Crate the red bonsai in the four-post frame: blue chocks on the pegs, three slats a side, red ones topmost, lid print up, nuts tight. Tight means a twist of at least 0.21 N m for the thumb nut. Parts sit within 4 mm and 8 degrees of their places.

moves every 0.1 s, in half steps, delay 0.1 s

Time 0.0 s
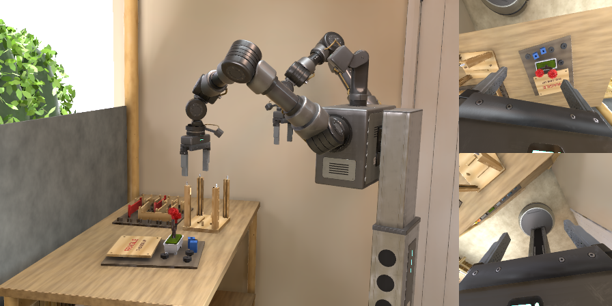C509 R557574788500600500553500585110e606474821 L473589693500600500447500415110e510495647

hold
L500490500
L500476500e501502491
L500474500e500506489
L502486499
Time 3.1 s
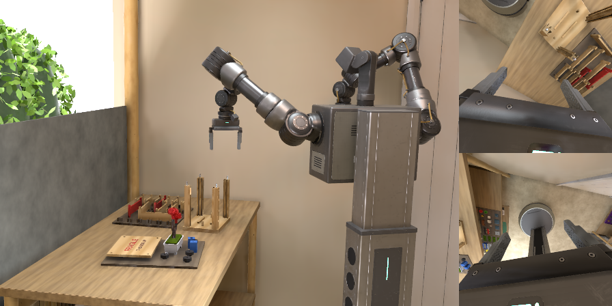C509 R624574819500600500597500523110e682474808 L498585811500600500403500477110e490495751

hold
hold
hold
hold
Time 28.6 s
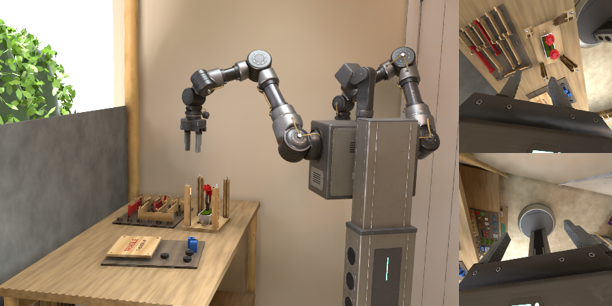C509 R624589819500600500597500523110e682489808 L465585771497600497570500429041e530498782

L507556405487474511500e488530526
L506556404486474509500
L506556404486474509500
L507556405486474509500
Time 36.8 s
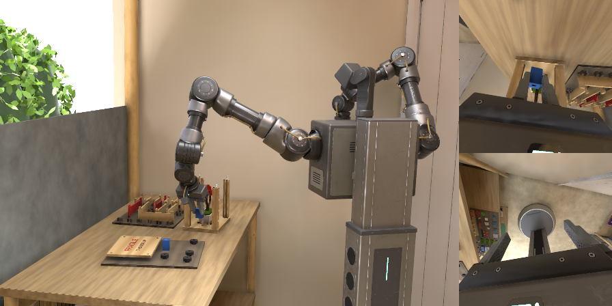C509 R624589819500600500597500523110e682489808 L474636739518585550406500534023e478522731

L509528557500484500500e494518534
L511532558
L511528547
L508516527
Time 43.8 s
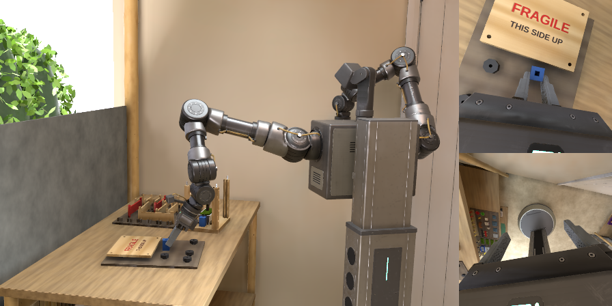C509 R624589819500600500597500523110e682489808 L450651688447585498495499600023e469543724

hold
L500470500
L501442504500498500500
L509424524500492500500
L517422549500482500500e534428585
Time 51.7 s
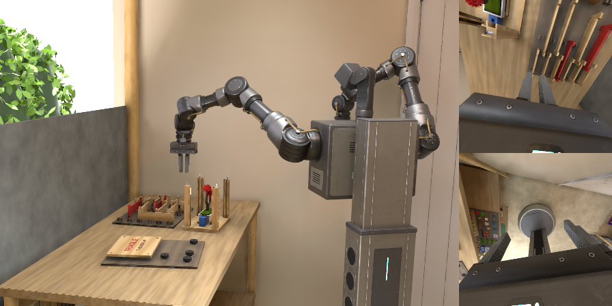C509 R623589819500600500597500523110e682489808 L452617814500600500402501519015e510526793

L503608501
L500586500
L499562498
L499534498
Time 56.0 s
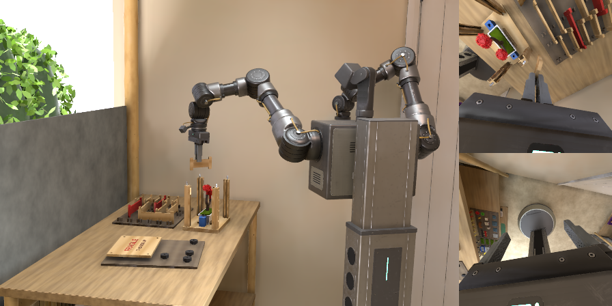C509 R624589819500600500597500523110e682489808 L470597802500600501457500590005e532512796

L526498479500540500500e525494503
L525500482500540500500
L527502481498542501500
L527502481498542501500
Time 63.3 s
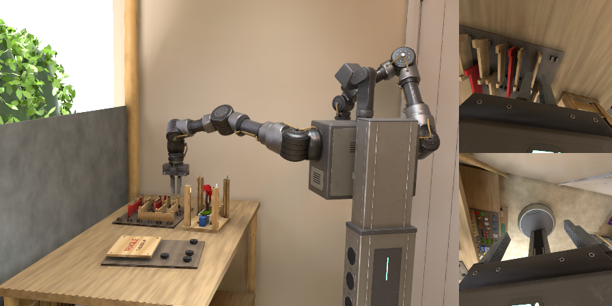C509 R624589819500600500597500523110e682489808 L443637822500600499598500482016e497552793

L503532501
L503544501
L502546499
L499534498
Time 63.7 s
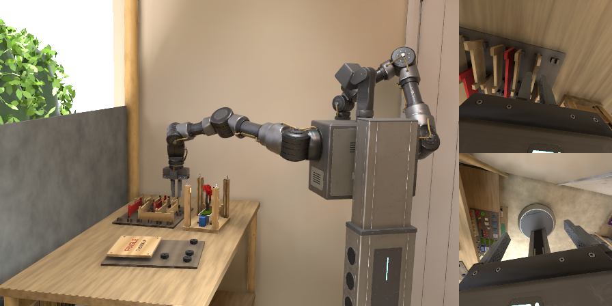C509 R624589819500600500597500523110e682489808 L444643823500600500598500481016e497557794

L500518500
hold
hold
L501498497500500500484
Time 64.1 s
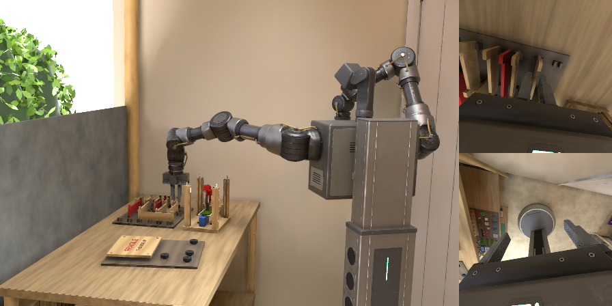C509 R624589819500600500597500523110e682489808 L444647823500600500598500481016e496559794

hold
L500500500
hold
hold
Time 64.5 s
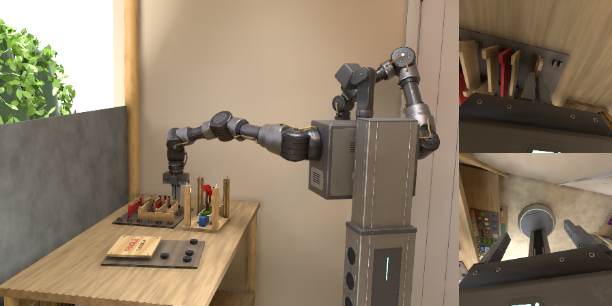C509 R624589819500600500597500523110e682489808 L444647822500600500598500481005e497558794

hold
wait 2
L500472500
L500444500
L502424499
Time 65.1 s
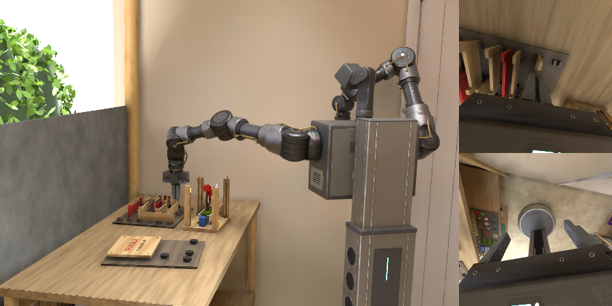C509 R624589819500600500597500523110e682489808 L443642823500600501598500481005e497555794

L503420492500498500500
L512422476500486500500
L519428454500472500500
L525434441500464500500
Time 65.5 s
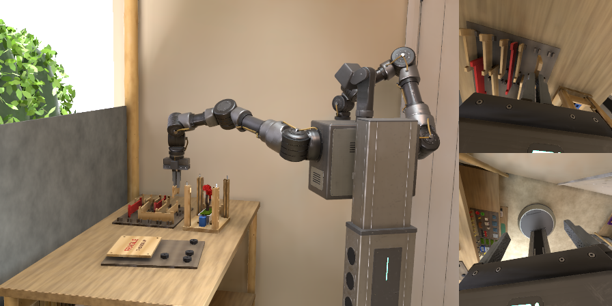C509 R624589819500600500597500523110e682489808 L445627818500600501600500490005e502542795

L527436436498462501500
L527436436498462501500
L525438437497462499500
L525438435499460498500
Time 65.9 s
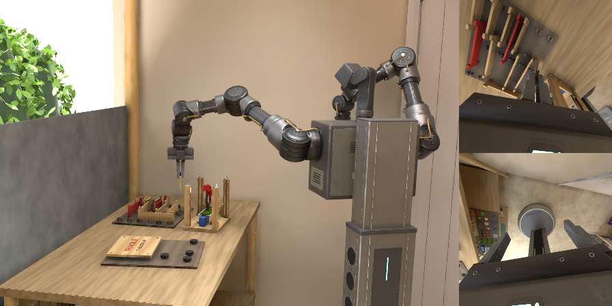C509 R624589819500600500597500523110e682489808 L450615807499600501599501514005e509532796

L526442434499460498500
L526444434500462500500
L527450436498462501500
L528458438497462499500
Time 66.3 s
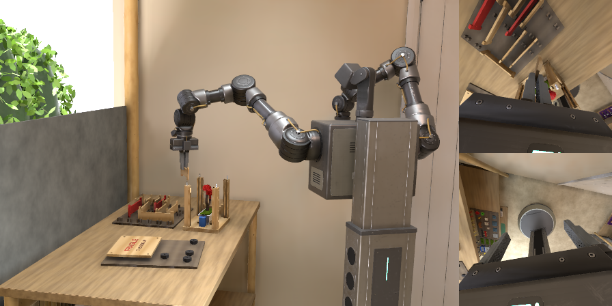C509 R624589819500600500597500523110e682489808 L456602792499600501590500543005e517519793

L527466436499462498500
L525474435499462498500
L525482435500462500500
L525490437498462501500
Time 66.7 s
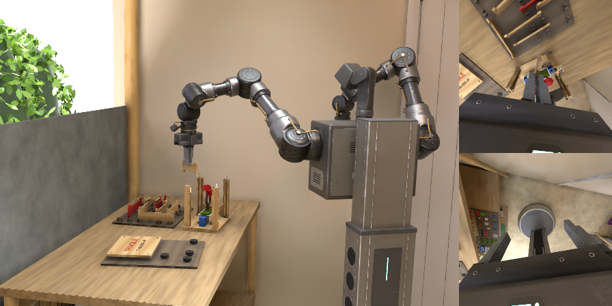C509 R624589819500600500597500523110e682489808 L461597779500600501575500566005e521512791

L526496439498460501500
L526500439499462498500
L527502436499462498500e501484487
L525502435499462498500
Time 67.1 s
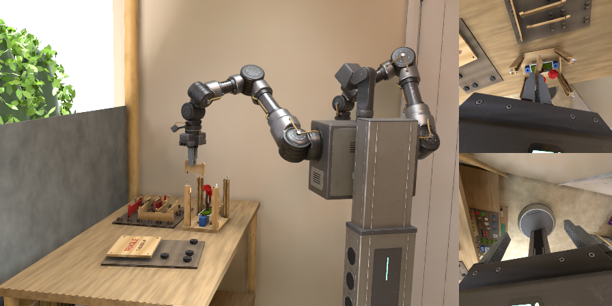C509 R624589819500600500597500523110e682489808 L466596767500600501555500584005e522510790

L525502435500462500500
L525504437498462501500
L526510443498464501500
L519522459499474498500
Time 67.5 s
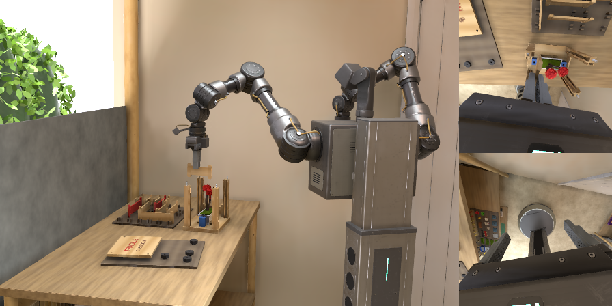C509 R624589819500600500597500523110e682489808 L471597754499600500531500595005e521508787

L510532475499486498500
L503526490500494500500
hold
hold
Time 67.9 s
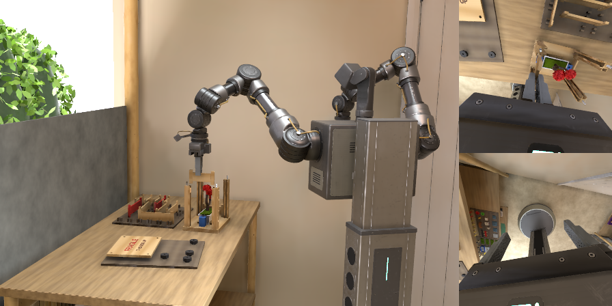C509 R623589819500600500597500523110e682489808 L472602751499600500524500597005e519510788

L502498499
hold
L499506498
L500518500
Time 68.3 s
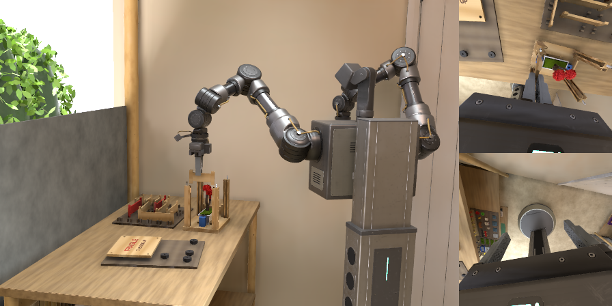C509 R624589819500600500597500523110e682489808 L473602751499600500524500597005e518510788

L500532500
L500544500
L500560500502500499500
L500578500504500499500
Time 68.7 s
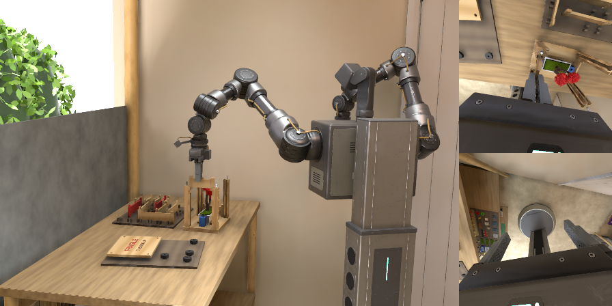C509 R624589819500600500597500523110e682489808 L473611751500600501524499597005e514516789

L500592500506500500500e447552496
L500596500506500500500
L502594499506500500500
L502592499
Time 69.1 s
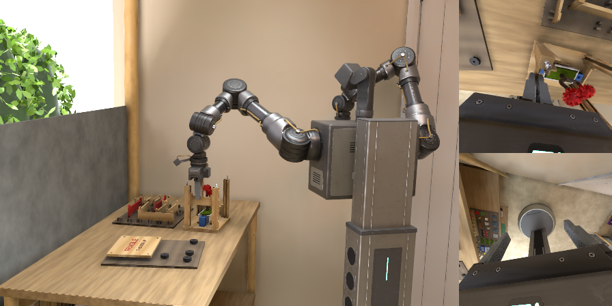C509 R624589819500600500597500523110e682489808 L473628751501600504524496597005e506524789

L500582500
L500566500
L500544500
hold
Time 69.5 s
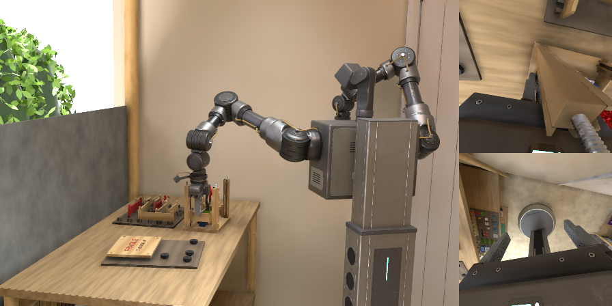C509 R624589819500600500597500523110e682489808 L473644751501600505524495597005e498539790

L500506500
L500500500
hold
L500500500502500499511
hold
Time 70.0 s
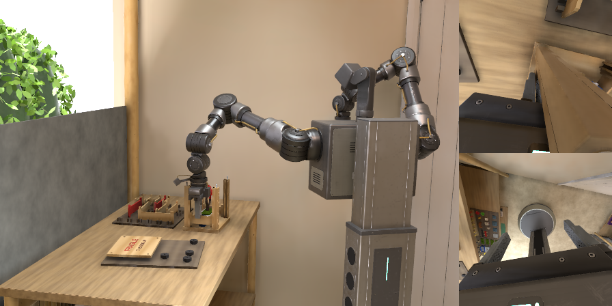C509 R624589819500600500597500523110e682489808 L473644751500600505524495597005e498540790

hold
hold
L500494500
L500470500
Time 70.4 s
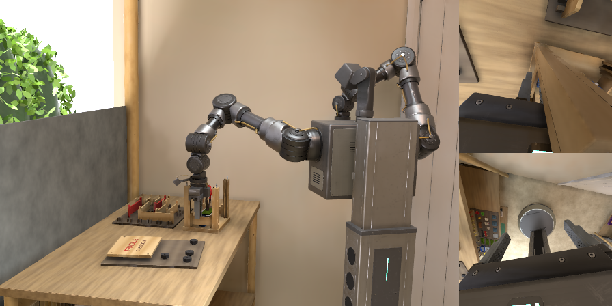C509 R624589819500600500597500523110e682489808 L473644751501600506524494597016e497539789

L500440500
L502414499498500501500
L502402499496500501500
L500394500494500500500e558420500
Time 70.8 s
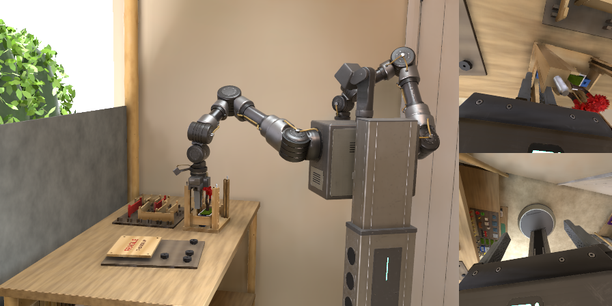C509 R624589819500600500597500523110e682489808 L473632751500600505524495597016e501532789

L498390501494500500500
L491390505494500500500
L481392512
L471398520496500500500
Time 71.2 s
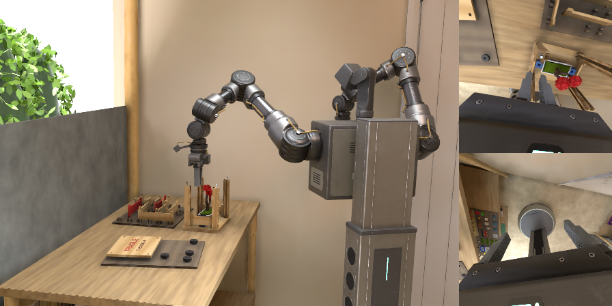C509 R624589819500600500597500523110e682489808 L471607752499600501524499597016e516513788

L464406522497500499540
L467424521499500498540
L475444514499500498540
L488472507500500500540
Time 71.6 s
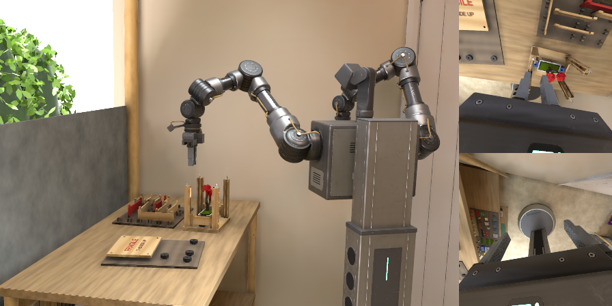C509 R624589819500600500597500523110e682489808 L465591756500600500524500597036e520505783

L495490504500500500540
L501500502500500500530
hold
hold
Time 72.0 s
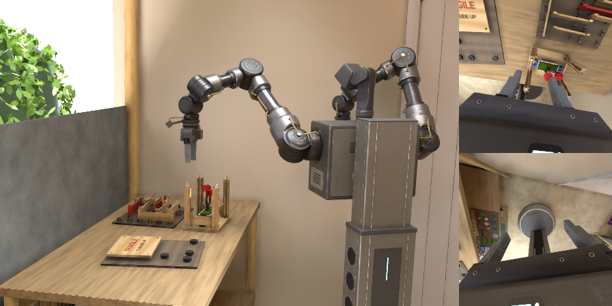C509 R624589819500600500597500523110e682489808 L464589756500600499524501597060e520505783

hold
hold
hold
L500502500
hold
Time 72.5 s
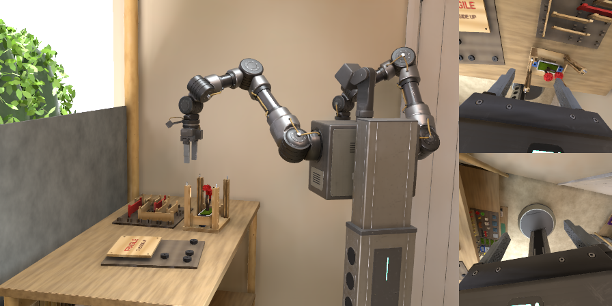C509 R624589819500600500597500523110e682489808 L464590756500600499524501597080e520505783

hold
hold
R490474478500512500500 L500500500
R479448455500524500500
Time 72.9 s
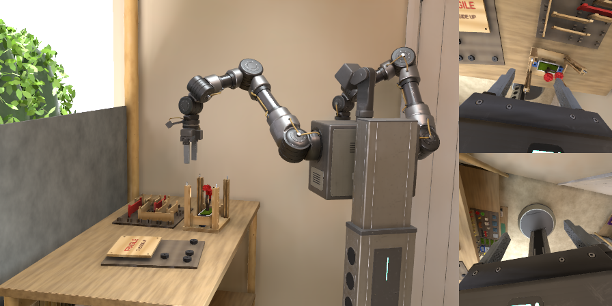C509 R623587818500600500598500520110e682488807 L464590756500600499524501597080e520505783

R470426437500534500500 L499500498
R467420429500538500500
R465416425500540500500
R466418427500538500500
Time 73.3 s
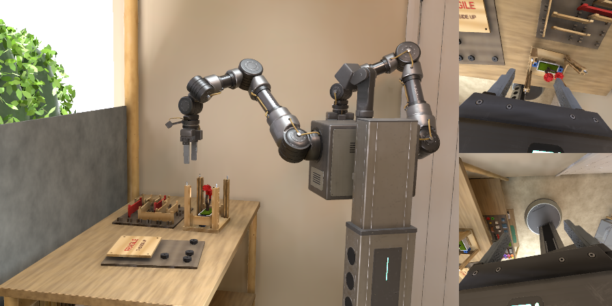C509 R617571804500600500600500495110e682483797 L464590756500600499524500597080e520505783

R466416427500538500500e490480461
R464416428498538501500
R463416426498540501500e478488465
R464418428500540500500e472490459
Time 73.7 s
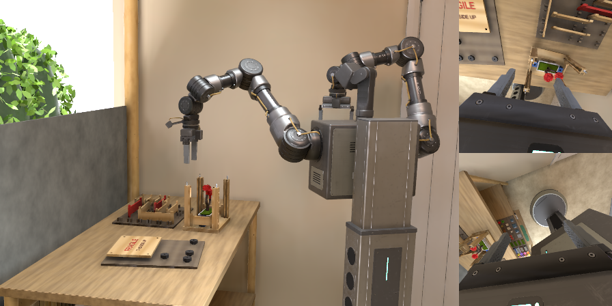C509 R609554789500600500595500468110e679479788 L464590756500600499524501597080e520505783

R466418427500540500500e469486446
R467422431498536501500
R472434442498530501500
R479450457500524500500
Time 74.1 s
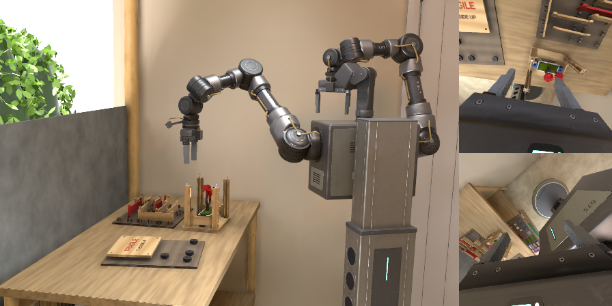C509 R603538776500600500583500445110e673476776 L464590756500600499524500597080e520505783

R489474476
hold
R501500502
R501500504
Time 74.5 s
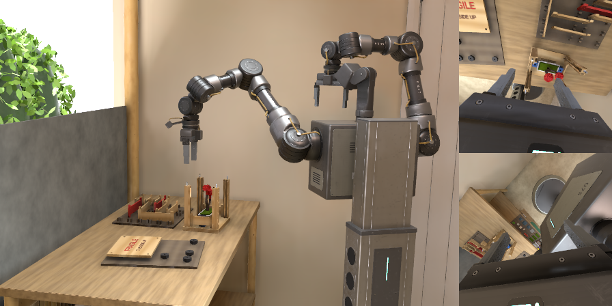C509 R601535772500600500580500440110e671475771 L464590756500600499524501597080e520505783

hold
hold
hold
R500492500e501492502 L500492500e500486496
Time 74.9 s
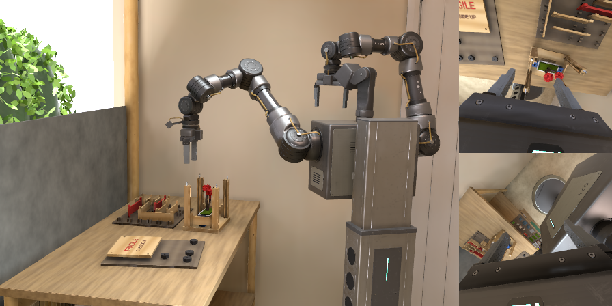C509 R601535772500600500580500440110e671475772 L464590756500600499524500597080e520505783

R501476502e501476502 L500476500e500472496
R502460499e500460500 L500458500e501458497
R502448499e500454494 L502448499e501452497
R502442499e499452487 L502442499e505448496
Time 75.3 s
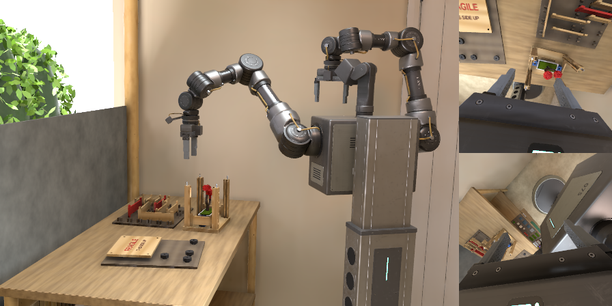C509 R601528773500600500580500440110e672469771 L464583756500600499524500597080e520497782

R500448500e499454492 L500448500e501452497
R500454500e501456497 L500454500e500456500
R500456500e500456500 L500456500e498456501
R500456500e501456502 L500456500e500456500
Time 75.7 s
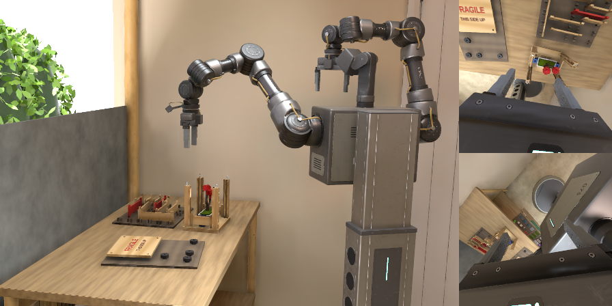C509 R601518773500600500580500440110e672459770 L464572756500600499524500597080e520487782

R500458500e501456502 L500456500e500456500
R502464499e501458508 L502464499e497460503
R502476499e499466515 L502478499e495472504
Re499484513 Le495488504
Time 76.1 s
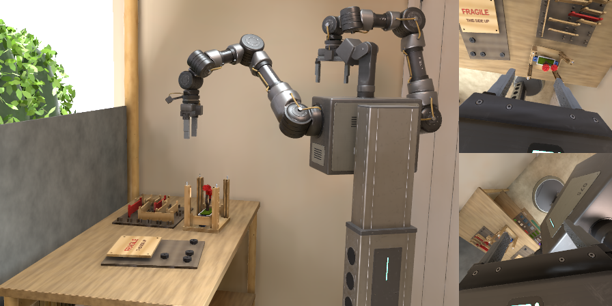C509 R601510772500600500580500440110e672451771 L464565756500600500524500597080e520480782

hold
hold
hold
hold
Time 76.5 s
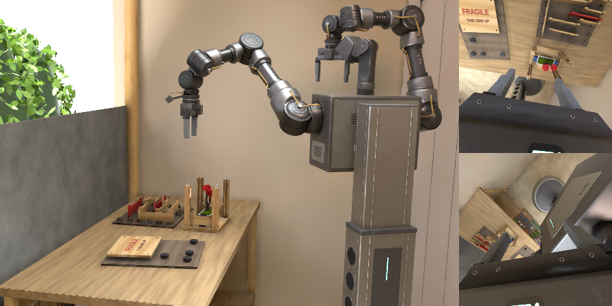C509 R601510773500600500580500440110e671451772 L464565756500600499524501597080e520479782

B501500501
L501498502 B505500507
B513500520
L498500501 B524501534
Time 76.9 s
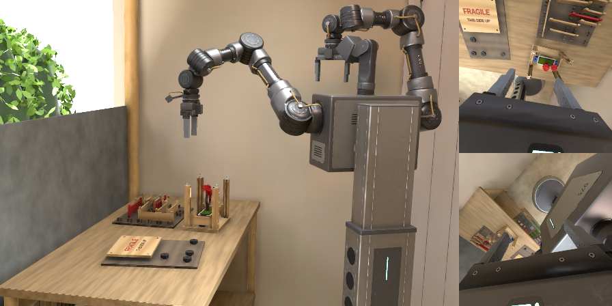C509 R601510773500600500581501441110e671451773 L464565755500600500523500597080e519479783

R494502507 B533501548
B541502558
L495504504 B546503566
B551503573
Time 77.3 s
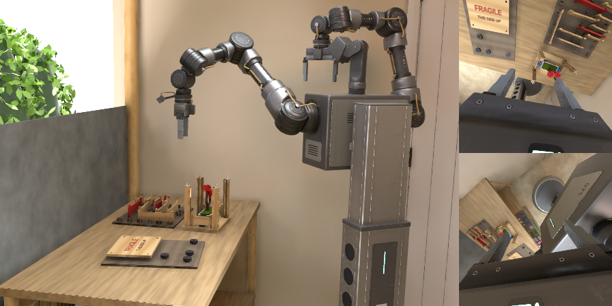C509 R589510783500600500589500454110e660451790 L456565744500600499508501600080e509479780

L499500496 B553504575
B552504574
B550504571
B547503565
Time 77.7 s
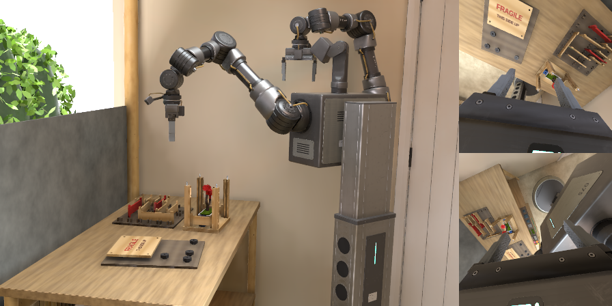C509 R566510795500600500598500478110e630451822 L447565724501600500483501599080e487479770

B541502556
L502498499 B533502546
B524501535
L506498498 B515501521
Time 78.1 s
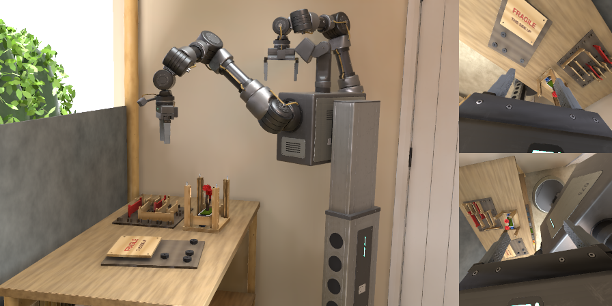C509 R551511799500600500600500492110e612451835 L444565712501600500469501595080e478479764

B505501509
R508498499 L505496502 B500501507
B499501513
B500501524
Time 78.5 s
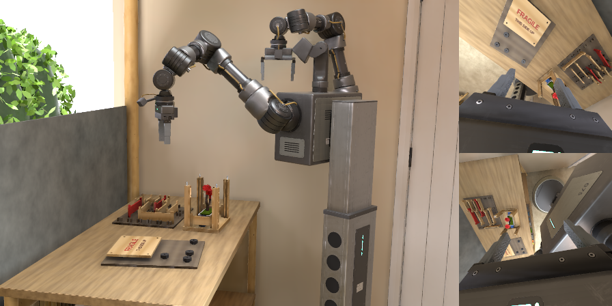C509 R551510799500600500600500495110e609451837 L446565709500600500467501594080e477479762

L497502497 B500501533
B500501541
R497500497 L499502496 B500501547
B500501555
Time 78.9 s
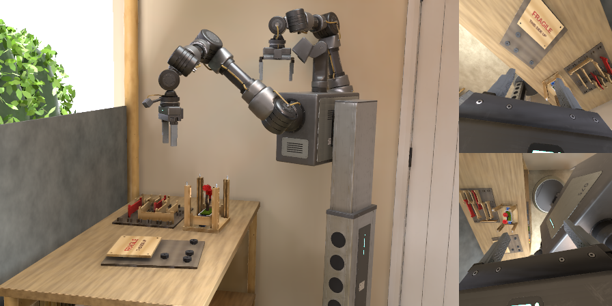C509 R547510793500600500600500506110e601451837 L453565691501600500456501590080e479479747

L506498498 B500501561
B500501567
B500501572
R499500498 B500501576
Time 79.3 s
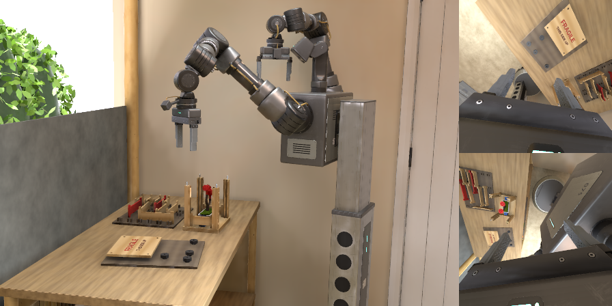C509 R544510782500600500597500526110e589451836 L472565664501600500439501579080e486479724

B499501579
B499501581
L504498499 B499501582
B500501585
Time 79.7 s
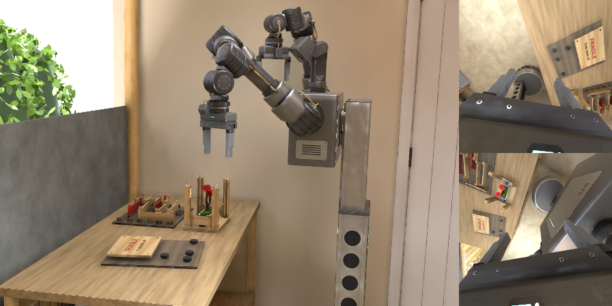C509 R544510768500600500588500548110e574451831 L502565636501600500422500563080e501479698

B500501584
B499501581
B499501579
B499501577
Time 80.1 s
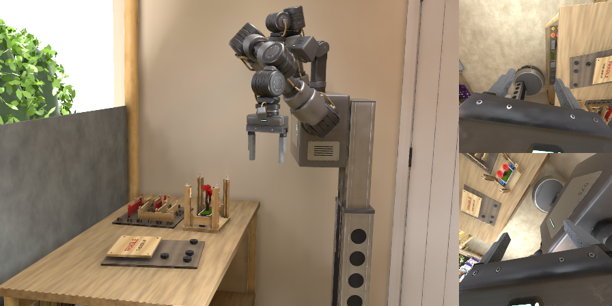C509 R545510756500600500575500566110e563451825 L533565618501600500410500545080e516479681

B499501573
B499501567
L499500503 B499501562
B499501555
